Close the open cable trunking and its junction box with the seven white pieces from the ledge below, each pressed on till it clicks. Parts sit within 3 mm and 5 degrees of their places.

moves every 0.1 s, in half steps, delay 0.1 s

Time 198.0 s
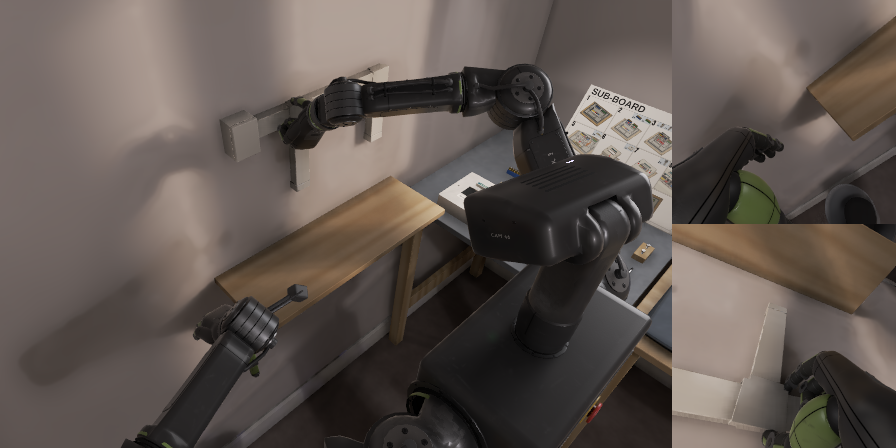C543 R483634476450504587480597484027t516519624i516576625m506545563r490543556l478541551e583603435 L461696372500600500568500426096t515512623i521394624m504394625r487393622l472396602e451650282

Rt500501500i500499500
Rt500498500i500502500
Rt500496500i500504500
Rt500494500i500505500m500499502r500499502l500500502
Ri500505500m500499506r500499504
Rt499497500i499501500m500498507l501498505
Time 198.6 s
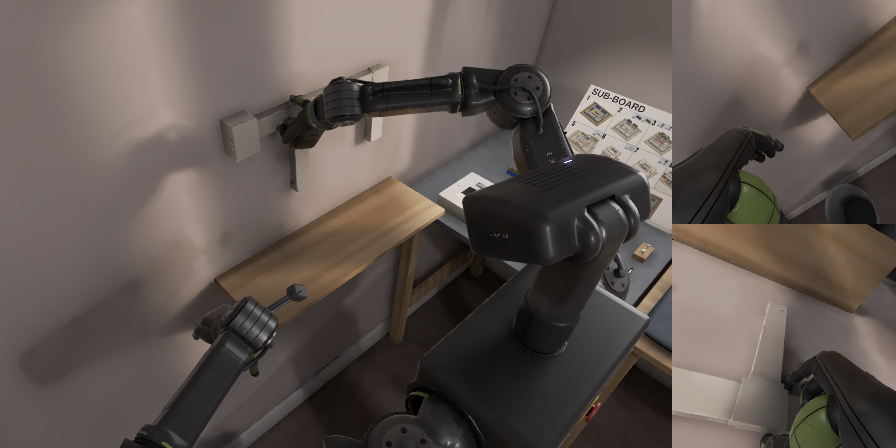C543 R483634477450504586480597484035t516513624i516582625m506544564r490542557l478541552e583603435 L461696373500600500567500426096t515512623i521394624m504394625r487393622l472396602e451650282

Rm500499507r500499506l500499503
R507498496m500501505
R513498490m500501504r500499505l500500502
R518498487r500500502
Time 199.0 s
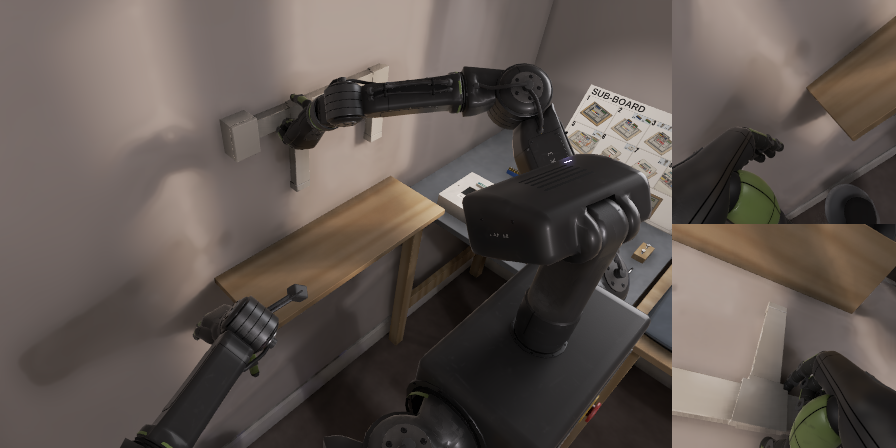C543 R483634476450504586479597484036t515511624i515582625m506543572r490541563l478540556e583602435 L461696372500600500567500426096t515512623i521394624m504394625r487393622l472396602e451650282

R521498485r500500502
R522498482l500500501
R520498483l500500501
R516498488t500511500i500489500l501499502
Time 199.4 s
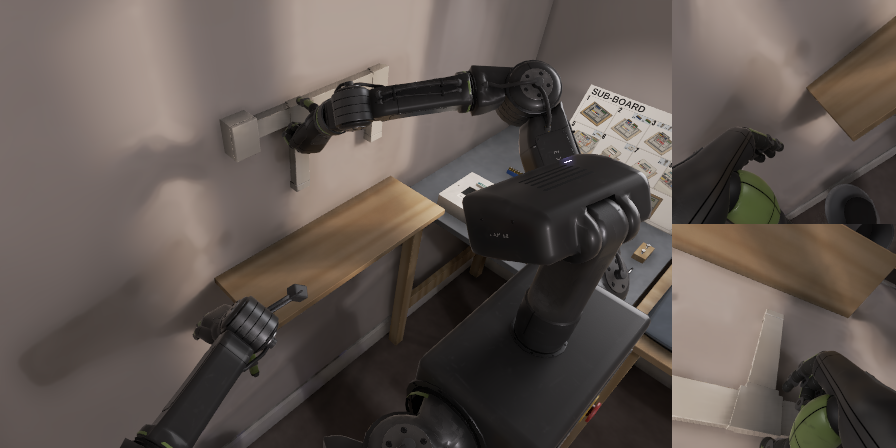C543 R487634472450504586479597484036t515511624i515582625m506543574r490541566l478540558e587601435 L461696372500600500568500426096t515512623i521394624m504394625r487393622l472396602e451650282

R511498498t500512500i500488500
R510498505t500511500i501488500
R513498509t500510500i501487500
R514498510t500509500i500494500
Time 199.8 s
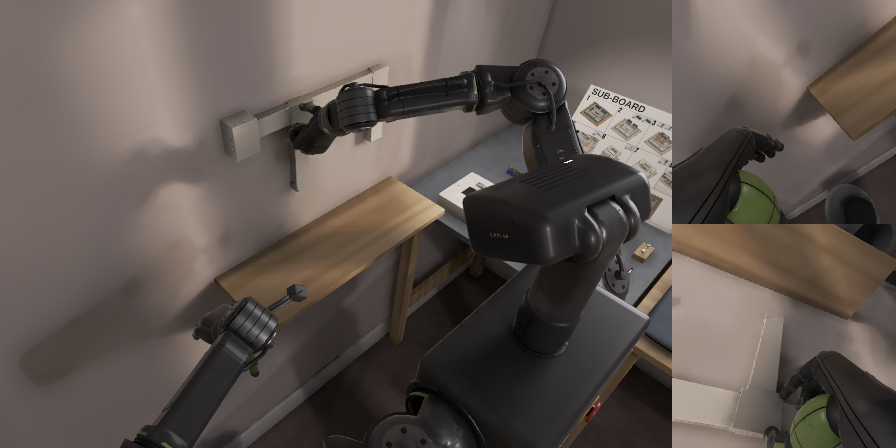C543 R489634472450504586479597484018t515523624i515569626m506543574r490541566l479539559e589600436 L461696372500600500568500426096t515512623i521394624m504394625r487393622l472396602e451650282

R514498510t500508500i500494500
R514498510t500503499i500494499e507498500
R513498509t500502500i500498500
R513498509t500505499i501494499
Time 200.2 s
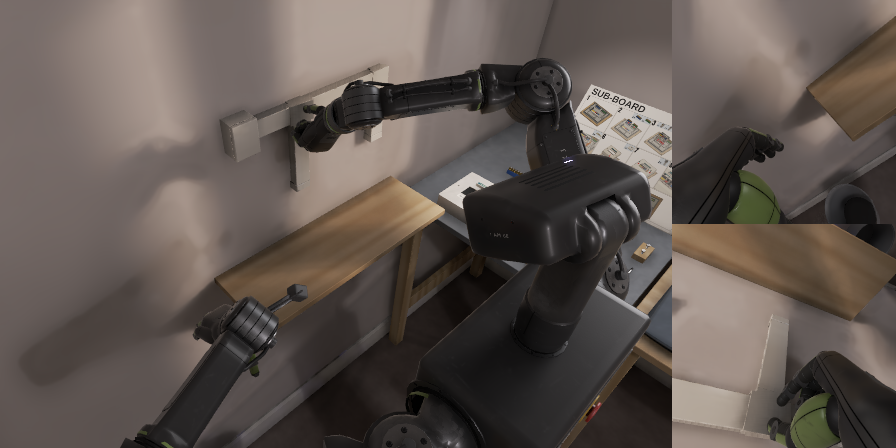C543 R491634474450504586479596484005t515531624i516560625m506543574r490541566l479539559e591601436 L461696372500600500567500426096t515512623i521394624m504394625r487393622l472396602e451650282

R508498509t500501500i500501500
R504498510
R498498508
R497498507
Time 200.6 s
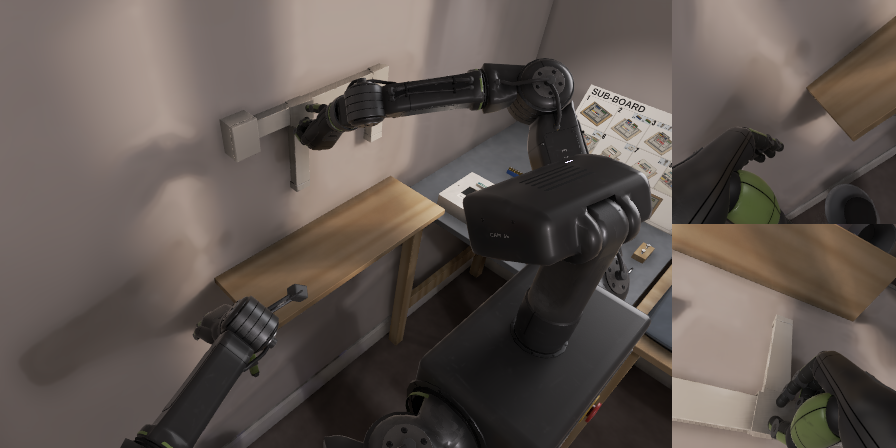C543 R492634476450504586479597484004t515533624i516560625m506543574r490541566l479539559e592601437 L461696372500600500567500426096t515512623i521394624m504394625r487393622l472396602e451650282

R498498504
R498498504
R495498508
R495498510
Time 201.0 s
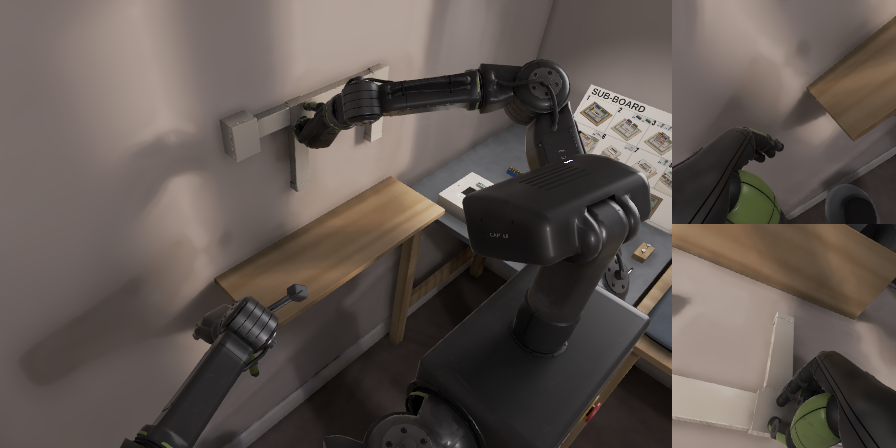C543 R490634477450504586479596484004t515532624i516560625m506543574r490541566l479539559e591601437 L461696372500600500568500426096t515512623i521394624m504394625r487393622l472396602e451650282

R491498515
R485498521
R481498526t500502500i500498500
R479498530t500507498i501493498m500500498r500500498l500500498
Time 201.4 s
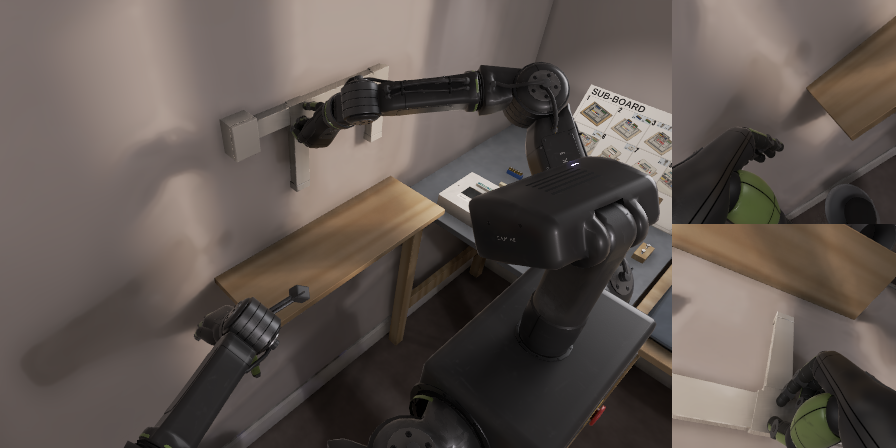C543 R490634478450504586480597484004t516532624i516560625m506543574r490541566l479539559e589603437 L462696372499600501567501426096t515512623i521394624m504394625r487393622l472396602e451650282

R477498531t500512497i501488496m500500497r500500497
Rt500513496i501487495m500500497l501500497
Rt500512496i502489496m500500497r500500497
R484516524t498506499i501496499
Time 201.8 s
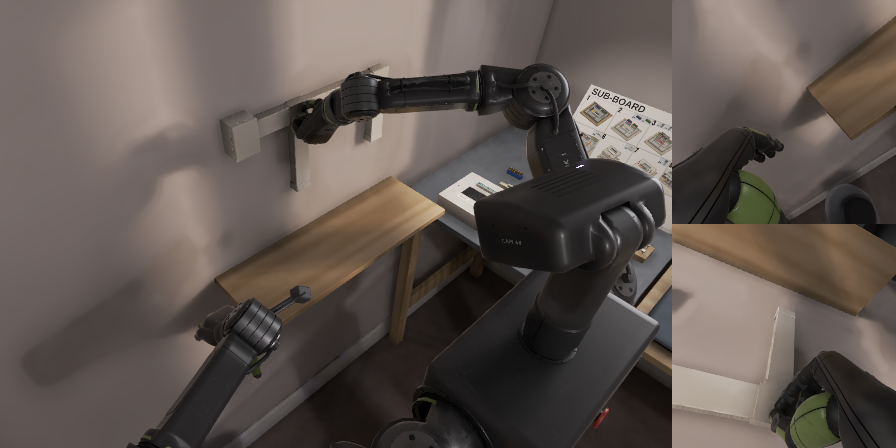C543 R490632478450503586478596485000t519540621i517551622m506544571r490540563l479539557e588603437 L462696371499600501567501426096t515512623i521394624m504394625r487393622l472396602e450650282

R494516513t497500501i500502501m500500501r500500501l500500501
R505514504t496491503i498512503m500500502
R513510494t496489502i497516503m500500502r500500502l500500502e518488496
R517504489t497490501m500500502r500500502l500500502
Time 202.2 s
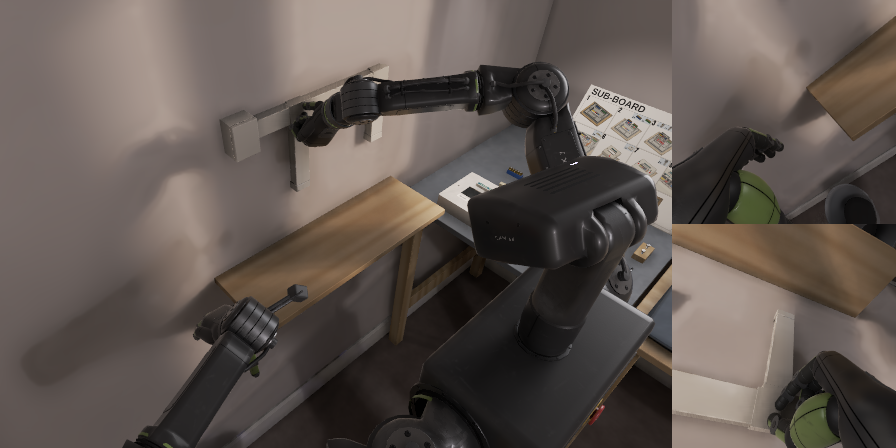C543 R490634478450503586479597484002t517533624i516558624m506544571r490540564l479539557e589603438 L461696372500600500568500426096t515512623i521394624m504394625r487393622l472396602e450650282

R514496489t498492501i499506501m500500502r500500502
Rt500498500m500500502
R508494495l500500501
hold
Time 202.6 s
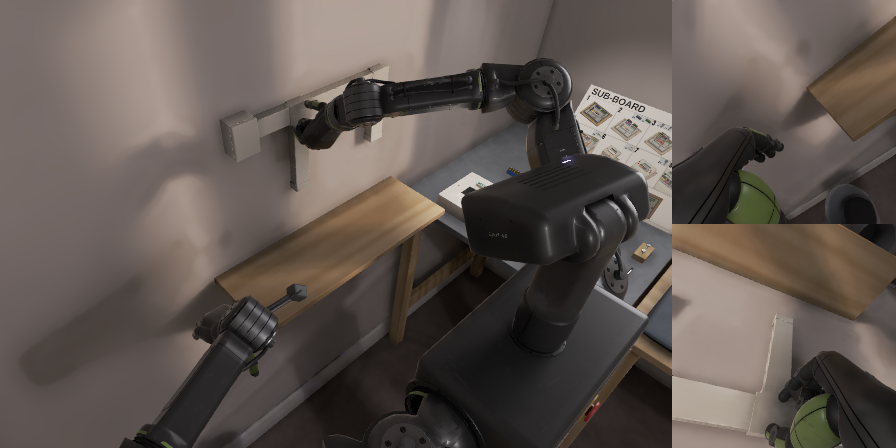C543 R491634476450504586479597484015t515525624i515567626m507544574r490540566l479539559e592601437 L461696372500600500568500426096t515512623i521394624m504394625r487393622l472396602e450650282

hold
hold
R504500502
R504500502
